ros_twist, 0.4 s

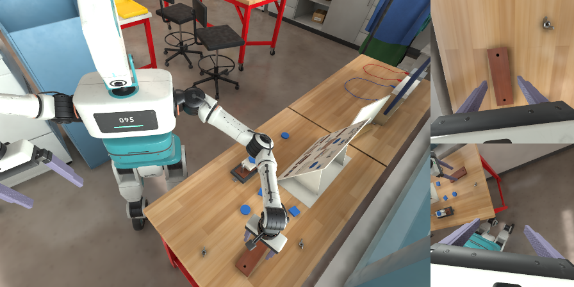R 419 -154 394, -3 26 -97, 19 -95 -26, 128. L 526 432 47, -1 -1 -100, -75 -66 1, 86. Base. Camera 777 199 948, -65 12 -75, 14 99 4

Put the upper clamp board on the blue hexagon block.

right_twist: {linear: {x: 0.000, y: 0.000, z: 0.000}, angular: {x: 0.00, y: 0.00, z: 0.00}}
right_gripper: {position: 0.128}
left_twist: {linear: {x: 0.001, y: 0.002, z: -0.005}, angular: {x: 0.00, y: 0.01, z: 0.00}}
left_gripper: {position: 0.086}
cmd_vel: {linear: {x: 0.000, y: 0.000}, angular: {z: 0.000}}
